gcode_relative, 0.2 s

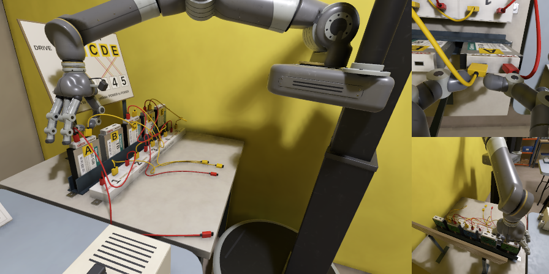R 610 478 192, -12 4 -99, -34 94 8, 15, tips 0 -25 159, 30 95 176, 0 14 159, -30 95 177. Base. Camera -54 755 454, 52 -76 -39, -80 -59 8

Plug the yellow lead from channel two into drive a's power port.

G91 G1 X-0.1 Y0.9 Z0.4 A0.0 B0.0 C0.0 S0.1
